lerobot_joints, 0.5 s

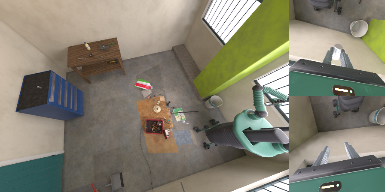R joints 18 6 11 123 -1 46 -6, 417 -235 1081, 9 0 -100, 0 100 0, 55. L joints 76 74 107 131 -77 85 53, 416 230 1061, 20 -2 -98, 9 100 0, 26. Torso joints 703. Base. Camera -1365 502 2402, 14 36 -92, 93 -38 -1
{"right_j1.pos": 17.8, "right_j2.pos": 6.0, "right_j3.pos": 11.5, "right_j4.pos": 122.6, "right_j5.pos": -0.8, "right_j6.pos": 46.4, "right_j7.pos": -5.9, "right_grip.pos": 50, "left_j1.pos": 76.0, "left_j2.pos": 74.4, "left_j3.pos": 106.7, "left_j4.pos": 131.2, "left_j5.pos": -77.1, "left_j6.pos": 84.6, "left_j7.pos": 53.2, "left_grip.pos": 23, "t1.pos": 703.1, "forward.pos": 0.0, "left.pos": 0.0, "turn_left.pos": 0.0}

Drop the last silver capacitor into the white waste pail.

{"right_j1.pos": 17.8, "right_j2.pos": 6.3, "right_j3.pos": 11.5, "right_j4.pos": 122.4, "right_j5.pos": -0.9, "right_j6.pos": 46.4, "right_j7.pos": -5.8, "right_grip.pos": 50, "left_j1.pos": 75.8, "left_j2.pos": 74.4, "left_j3.pos": 106.6, "left_j4.pos": 131.0, "left_j5.pos": -77.2, "left_j6.pos": 84.6, "left_j7.pos": 53.1, "left_grip.pos": 0, "t1.pos": 703.2, "forward.pos": 13.8, "left.pos": 4.2, "turn_left.pos": 0.1}
